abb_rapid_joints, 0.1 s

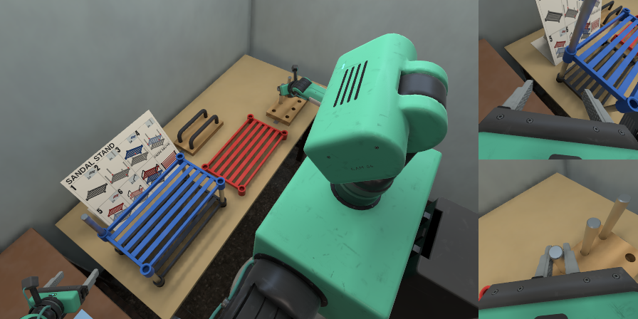R joints -8 50 9 77 -152 32 29, 543 -758 124, 68 -41 -61, -52 -85 0, 19. L joints 9 65 -19 98 -78 48 -52, 573 405 233, 46 -60 -65, -78 -62 1, 90. Torso joints 720. Base. Camera 83 291 1074, 33 -47 -82, -82 -57 0
T_ROB_R: MoveAbsJ [-7.6,49.7,9.2,76.8,-151.6,31.9,29.0], vmax, fine, tool0;
T_ROB_R: g_MoveTo 18.7;
T_ROB_L: MoveAbsJ [8.9,65.4,-19.3,98.3,-78.2,48.4,-51.9], vmax, fine, tool0;
T_ROB_L: g_MoveTo 89.6;
Set_torso [719.6];
Set_base [0.0,0.0,0.0];

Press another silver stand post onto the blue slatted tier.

T_ROB_R: MoveAbsJ [-9.1,51.5,10.0,79.7,-151.2,33.8,30.9], vmax, fine, tool0;
T_ROB_R: g_MoveTo 0.0;
T_ROB_L: MoveAbsJ [8.8,65.5,-19.2,98.4,-78.1,48.4,-51.9], vmax, fine, tool0;
Set_torso [718.6];
Set_base [-0.1,0.1,0.0];
